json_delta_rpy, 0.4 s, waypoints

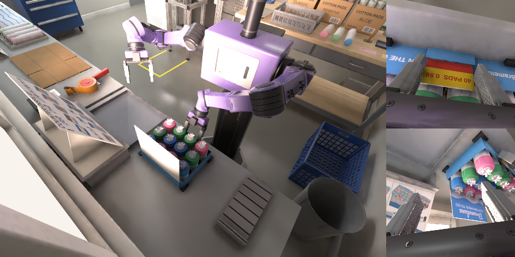R 376 -334 275, 37 37 -85, -71 71 0, 94. L 346 -49 54, 39 -3 -92, 6 100 0, 79. Base. Camera 829 268 808, -53 -35 -77, -59 81 5

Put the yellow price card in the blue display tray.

{"right": {"position": {"x": 0.1, "y": 0.3, "z": 0.1}}, "left": {"position": {"x": 0.0, "y": -0.2, "z": -2.2}, "rotation": {"roll": 0.1, "pitch": 0.2, "yaw": 0.0}, "grip": 0.75}, "base": {"forward": 0.0, "left": 0.1, "turn_left": 0.0}}
